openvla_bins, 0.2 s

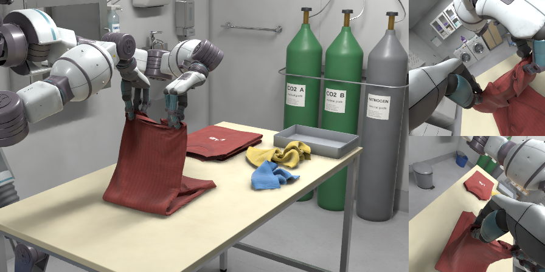R -233 -74 1929, -6 98 17, 55 -11 83, 0, tips 21 45 154, 30 67 155, 6 65 154. L -94 -44 1839, -11 99 10, 54 -3 84, 0, tips 21 -41 154, 30 -61 155, 6 -62 156. Base. Camera 764, 0 -96 -29

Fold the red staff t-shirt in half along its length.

139 135 149 118 125 135 0 128 128 128 128 128 128 128 128 128 138 135 148 120 126 134 0 128 128 128 128 128 128 128 128 128 128 128 128
